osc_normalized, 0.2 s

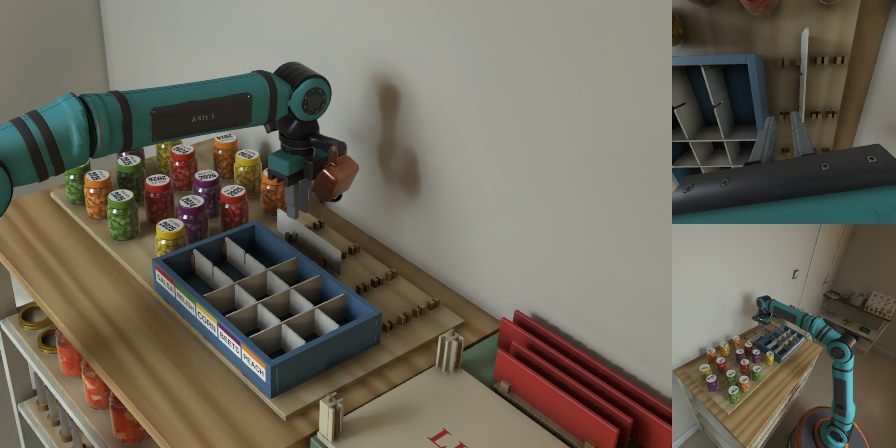R 828 183 126, 0 0 -100, 87 49 -1, 20. Camera 371 -1114 946, 32 79 -53, 93 -36 3

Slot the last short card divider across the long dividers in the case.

[0.088, 0.078, -0.100, 0.003, -0.009, -0.112, 0.64]
